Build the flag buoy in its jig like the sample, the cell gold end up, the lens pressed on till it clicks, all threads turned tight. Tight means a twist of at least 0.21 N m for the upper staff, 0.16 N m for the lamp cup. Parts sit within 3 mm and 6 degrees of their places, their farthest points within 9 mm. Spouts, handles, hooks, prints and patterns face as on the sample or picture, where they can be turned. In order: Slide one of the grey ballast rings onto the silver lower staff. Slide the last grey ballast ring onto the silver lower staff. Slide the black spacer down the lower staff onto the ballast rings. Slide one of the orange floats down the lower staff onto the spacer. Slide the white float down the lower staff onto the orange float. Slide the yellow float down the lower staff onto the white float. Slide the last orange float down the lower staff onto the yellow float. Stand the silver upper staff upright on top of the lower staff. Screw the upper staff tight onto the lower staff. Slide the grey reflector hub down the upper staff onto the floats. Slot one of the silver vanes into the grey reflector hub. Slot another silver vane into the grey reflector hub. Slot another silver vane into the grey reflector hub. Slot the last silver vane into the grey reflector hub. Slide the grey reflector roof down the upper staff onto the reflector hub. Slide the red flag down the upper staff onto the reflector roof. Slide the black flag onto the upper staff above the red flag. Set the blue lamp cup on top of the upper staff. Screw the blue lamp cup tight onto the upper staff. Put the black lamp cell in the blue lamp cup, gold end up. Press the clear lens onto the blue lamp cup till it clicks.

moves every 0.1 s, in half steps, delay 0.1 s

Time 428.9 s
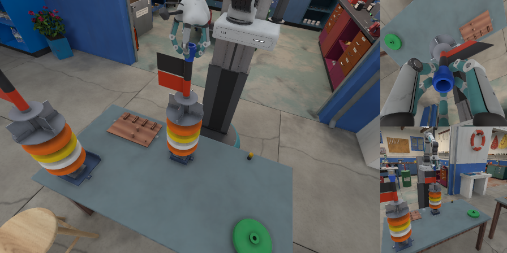C548 R505564397499600500528500596045t500469645i530491646m518524646r482525646l470490646e552465480

R502498504500436500500t500498501i502499500r499502500
R499498503500406500500t500498501
R499498503502394499500t500498501m501501500
R499498503502392499500
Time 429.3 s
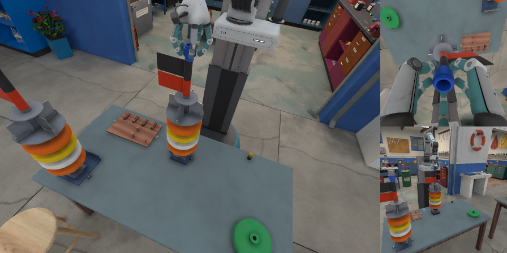C548 R505564397499600500479500598050t500467646i532490646m519527646r481526646l468490647e552465480

R499498503500394500500
R499498503500394500500
R500498504500394500500
R499498503500394500500
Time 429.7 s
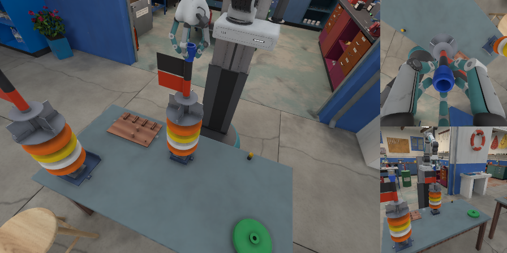C548 R505564397499600500411499546051t500466647i532490646m520527646r481527646l468490647e552465480

R499498503500394500500
R499498503503392501500
R502500504503392501500
R502500504500394500500
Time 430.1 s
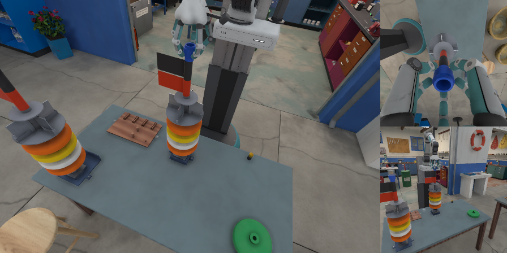C548 R505564397499600501405499469051t500466647i532490646m520527646r481527646l468490647e552465480

R499498503500394500500
R499498503502394499500
R499498503502394499500
R499498503500394500500
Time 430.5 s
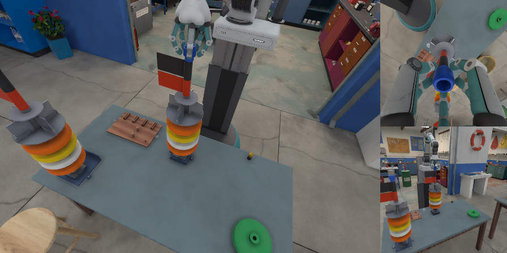C548 R505564397499600500445499416051t500466647i532490646m520527646r481527646l468490647e552465480

R500498504500394500500
R500498504502392499500
R499498503503392501500
R499498503500394500500
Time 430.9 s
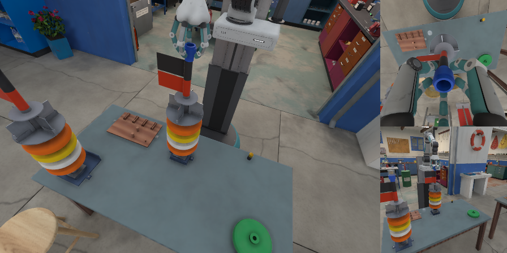C548 R505564397499600500521500402051t500466647i532490646m520527646r481527646l468490647e552465480

R501498502500394500500
R500498504500394500500
R500500504500394500500
R499500503500394500500t500504500i498501500m498498500r501498500l503501500
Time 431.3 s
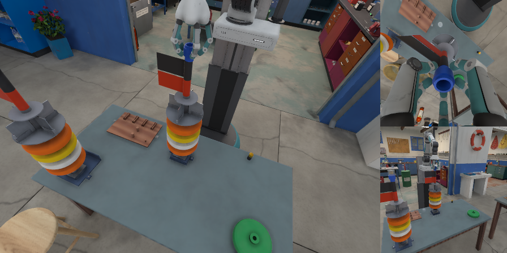C548 R505564397499600499584500445051t500466647i532490646m520527646r481527646l468490647e552465480

R499498503501394502500t500505500i496501500m497496500r502497500l505502500
R501498502501416502500t500505500r502497501
R502498504500458500500t500504500i496501500m497496500r502497500l505502500
Rt500503500i496501500m498497500r503497500l503501500
